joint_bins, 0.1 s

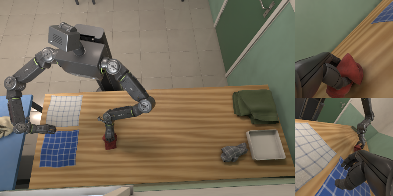R joints 65 49 -81 77 123 -74 -94, 485 -203 874, -5 13 -99, -34 93 14, 35, tips 12 16 105, 18 63 105, 3 63 105, -11 64 102, -23 65 92. L joints 65 57 -109 123 5 -71 105, 450 213 820, 15 3 -99, -97 -17 -15, 15, tips 13 -26 104, 18 -54 105, 3 -53 105, -11 -50 103, -23 -50 92. Torso joints 741. Base. Camera 646 539 2217, -37 -8 -92, -20 98 0

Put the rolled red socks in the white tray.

128 128 128 128 128 128 128 110 128 128 128 128 128 128 128 128 128 128 128 128 128 128 128 136 127 127 124 149 134 118 2 128 127 128 128 128 128 128 128 128 128 128 128 128 128 128 128 128 128 128
